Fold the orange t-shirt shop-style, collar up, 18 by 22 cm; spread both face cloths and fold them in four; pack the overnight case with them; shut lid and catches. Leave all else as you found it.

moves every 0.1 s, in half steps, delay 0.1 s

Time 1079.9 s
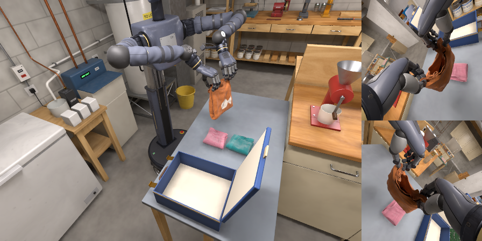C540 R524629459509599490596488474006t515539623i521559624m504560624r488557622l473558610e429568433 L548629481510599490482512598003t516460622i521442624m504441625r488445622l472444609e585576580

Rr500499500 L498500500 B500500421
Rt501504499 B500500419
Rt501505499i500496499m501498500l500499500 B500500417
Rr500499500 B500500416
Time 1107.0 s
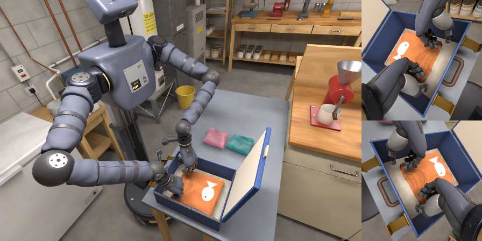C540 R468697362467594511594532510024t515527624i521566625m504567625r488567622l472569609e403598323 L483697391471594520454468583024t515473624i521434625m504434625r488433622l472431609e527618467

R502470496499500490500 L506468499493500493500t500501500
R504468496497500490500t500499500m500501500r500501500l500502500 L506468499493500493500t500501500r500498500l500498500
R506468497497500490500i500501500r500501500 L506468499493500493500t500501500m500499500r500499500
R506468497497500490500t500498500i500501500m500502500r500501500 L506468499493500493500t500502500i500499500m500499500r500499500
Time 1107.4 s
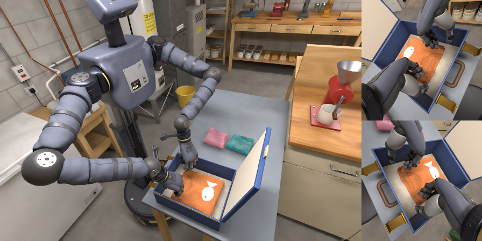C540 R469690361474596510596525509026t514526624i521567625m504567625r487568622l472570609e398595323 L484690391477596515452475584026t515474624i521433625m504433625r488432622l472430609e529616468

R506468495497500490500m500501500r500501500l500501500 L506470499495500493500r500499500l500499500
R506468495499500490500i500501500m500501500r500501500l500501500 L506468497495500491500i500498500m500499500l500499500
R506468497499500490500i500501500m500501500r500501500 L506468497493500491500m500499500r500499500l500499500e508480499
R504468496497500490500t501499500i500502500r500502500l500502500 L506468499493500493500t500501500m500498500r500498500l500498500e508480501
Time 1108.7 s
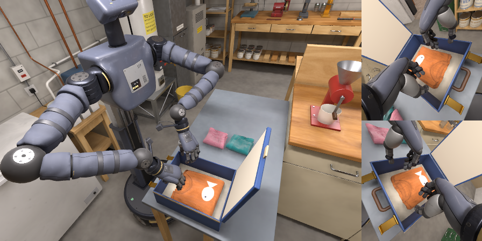C540 R472678359487599507599512509031t515524624i521570625m504570625r487571622l472573609e389592323 L487678390488599506450488586031t515476624i521430625m504430625r487430622l472427609e532609469

R492476485496496496500 L519482524497512492500t500502500i500499500m500499500
R492468481496494496500 L524480530497516490500
R492470483496494498500 L524482531497516490500i500498500m500498500r500498500l500499500
R492470483496496498500 L526484533497516490500l500499500
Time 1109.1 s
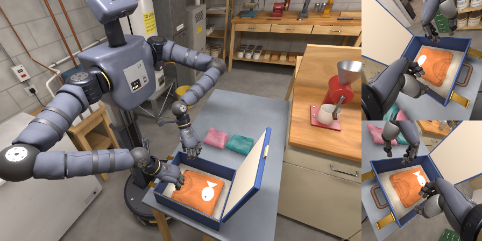C540 R471674356489599504599510511031t515524624i521570625m504570625r487571622l472573609e385590323 L490675394493600505456492589033t514477624i521429625m504429625r487429622l472427609e535606474

R490470481496496498500 L526486535495516493500t501502500l500498500e519472546
R490470481496496496500 L528490537493516495500i500499500
R492472481496494496500t500499500m500501500 L529494541494518499500i500499500m500499500r500499500l500498500
R492474481498494498500 L531496545494518501500t500501500i500499500
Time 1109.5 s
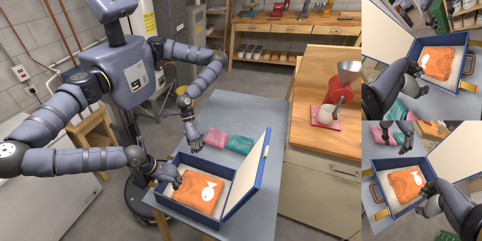C540 R469667352491600500599509514031t515524624i521570625m504570625r487571622l472573609e379587324 L496672401499600502466498594036t515479624i521428625m504428625r487427622l472425609e539601484

R492476479500494498500i500501500r500501500l500501500 L534500548494518501500t500501500i500499500m500498500r500498500
R491476477500494498500t500499500 L534502550494518501500i500499500r500499500
R491476475500494498500t500499500m500501500 L532502549492518501500t500502500i500498500r500499500l500499500
R491476475500492498500 L534502548492518501500r500499500e498472575
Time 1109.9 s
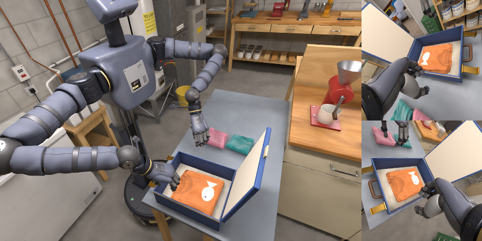C540 R467662347493600499598507518032t515523624i521571625m504571625r487571622l472573609e374586326 L503672411499600497480502598038t515480624i521427625m504426625r487425622l472424609e541598501

R489476477502492498500t500499500i500501500r500501500l500501500 L534502548494520501500t500502500m500499500l500498500e496468569
R491476477502494498500 L534502548494518501500r500499500e493468565
R491478477500494498500t500499500m500501500 L534502548492518501500i500499500m500498500r500498500
R491478477500494500500t500499500 L532502549492518501500t500501500
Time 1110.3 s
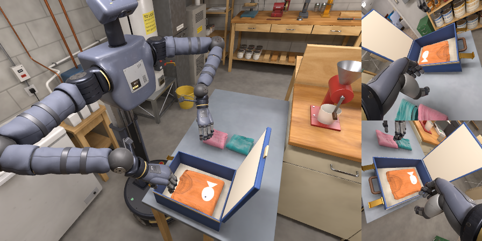C540 R465657342495600499597505524034t515522624i521572625m504571625r487572622l472574609e369586327 L510672421498600492494508599042t515481624i521425625m504425625r487425622l472422609e540592516

R491476475500494500500t500499500i500501500m500501500r500501500l500501500 L534502548494518501500t500502500i500498500l500499500
R491476475500494498500t500499500 L534502548494518501500
R492478479502494498500 L531502545494518501500t500501500
R492488487 L519502528
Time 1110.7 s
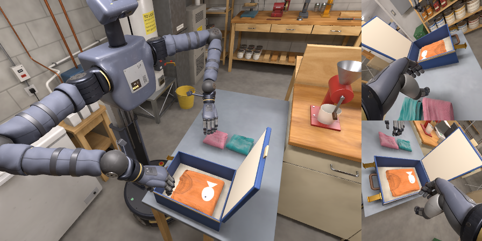C540 R464652337496600499596504528036t515522624i521573625m504572625r487573622l472575609e366586329 L517673432496599487507513599045t515483624i521423625m504424625r487423622l472421609e537584526

R497496494500498500500 L507500509500504500500e498492502
L500500500e499508506
Le497514512
Le496520515
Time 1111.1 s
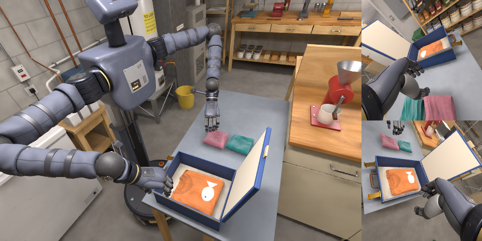C540 R463650335496600499595504530036t515521624i521573625m504573625r487573622l472575609e365585329 L520673435495599486512515598045t515483624i521423625m504424625r487423622l472421609e537580528

Le494526519
Le493530523
Le489534525
Le487542526
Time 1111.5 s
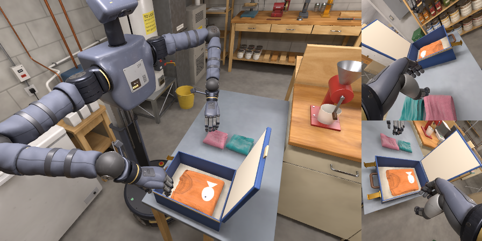C540 R463650335496600499595504530036t515521624i521573625m504573625r487573622l472575609e365585329 L520673435495599486512515598045t515483624i521423625m504424625r487423622l472421609e535584531

Le487538526
Le486538522
Le484542522
Le484538522
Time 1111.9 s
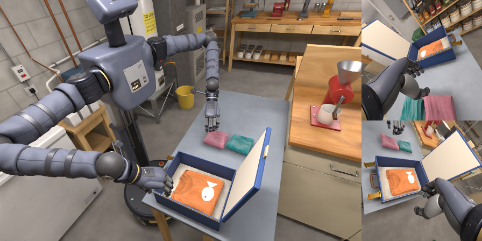C540 R463650335496600499595504530036t515521624i521573625m504573625r487573622l472575609e365585329 L520673435495599486512515598045t515483624i521423625m504424625r487423622l472421609e533593536

Le486534516
Rt500499500m500501500l501501500 Lt500501500m500499500r500499500l500499500e485534514
R497494492500498500500 L510502515498506500500
R492484483500496498500i500501500r500501500l500501500 L524502535494512501500i500499500m500498500r500498500l501498500
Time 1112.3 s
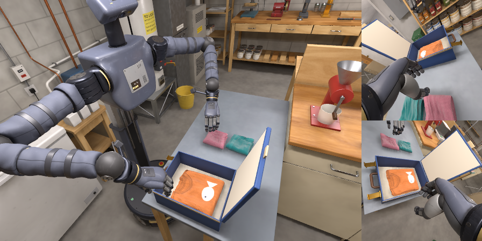C540 R463650335496600499595504530037t515521624i521573625m504573625r487573622l472575609e365585329 L520673435495599486513515598045t515483624i521423625m504423625r487423622l472421609e529601541

R491476477500494498500t500499500 L534502546492516501500t500501500r500499500
R491476477502492498500t500499500m500501500r500501500l500501500 L534502548492518501500t500501500i500498500r500499500
R491476477502492498500 L534502548492520501500r500499500l500499500
R491476475500494498500t500499500i500501500r500501500l500501500 L534502548492520501500t500502500m500499500
